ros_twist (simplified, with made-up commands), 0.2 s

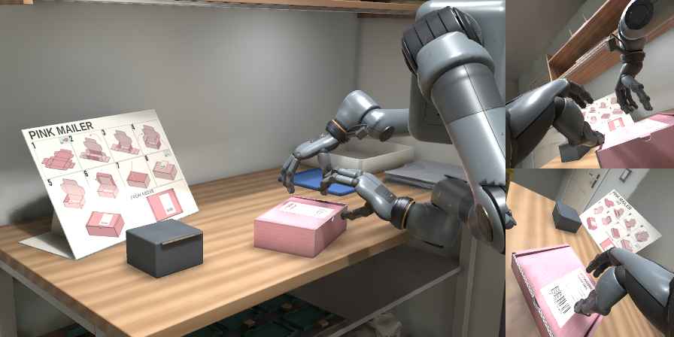R 409 -73 917, 6 4 -100, 87 50 7, 61, tips 18 7 124, 27 83 125, 6 85 125, -16 84 121. L 286 36 937, 89 -17 -43, -45 -14 -88, 62, tips 17 -7 124, 27 -85 125, 6 -86 124, -16 -86 121. Base. Camera -159 1202 1292, 48 -85 -23, -87 -49 1

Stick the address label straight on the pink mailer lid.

right_twist: {linear: {x: 0.071, y: -0.190, z: 0.068}, angular: {x: 0.04, y: 0.31, z: 0.08}}
right_gripper: {position: 0.069}
right_thumb: {thumb_x: -0.003, thumb_y: 0.008, thumb_z: -0.001}
right_index: {index_x: 0.000, index_y: 0.000, index_z: 0.000}
right_middle: {middle_x: 0.000, middle_y: 0.000, middle_z: 0.000}
right_ring: {ring_x: 0.000, ring_y: 0.000, ring_z: 0.000}
left_twist: {linear: {x: 0.000, y: 0.000, z: 0.000}, angular: {x: 0.00, y: 0.00, z: 0.00}}
left_gripper: {position: 0.062}
left_thumb: {thumb_x: 0.000, thumb_y: 0.000, thumb_z: 0.000}
left_index: {index_x: 0.000, index_y: 0.000, index_z: 0.000}
left_middle: {middle_x: 0.000, middle_y: 0.000, middle_z: 0.000}
left_ring: {ring_x: 0.000, ring_y: 0.000, ring_z: 0.000}
cmd_vel: {linear: {x: 0.000, y: 0.000}, angular: {z: 0.00}}
